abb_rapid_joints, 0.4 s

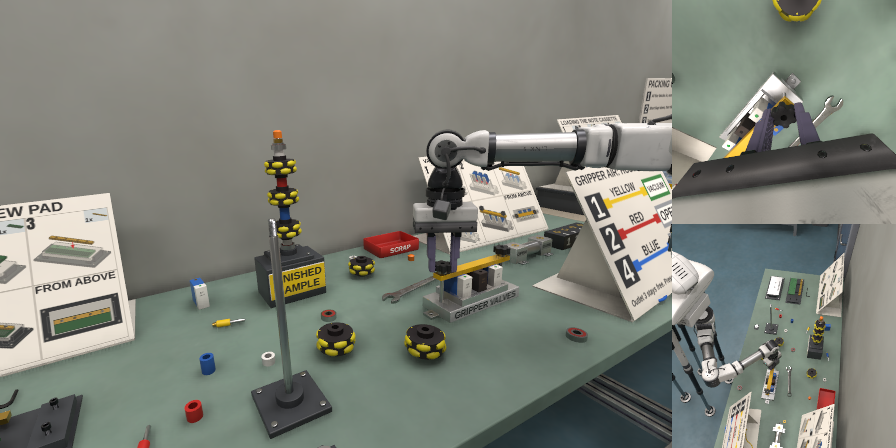R joints 58 93 -88 117 -87 90 -100, 675 2 954, 0 0 -100, 35 94 0, 30. Torso joints 673. Base. Camera 82 354 1238, 93 -22 -28, -25 -97 -5
MoveAbsJ [58.3,92.9,-88.1,117.2,-86.8,90.5,-100.5], vmax, fine, tool0;
g_MoveTo 29.7;
Set_torso [673.4];
Set_base [0.0,0.0,0.0];

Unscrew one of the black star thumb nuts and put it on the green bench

MoveAbsJ [58.4,92.4,-87.8,117.2,-87.0,90.8,-143.9], vmax, fine, tool0;
g_MoveTo 40.7;
Set_base [0.0,-0.1,0.0];
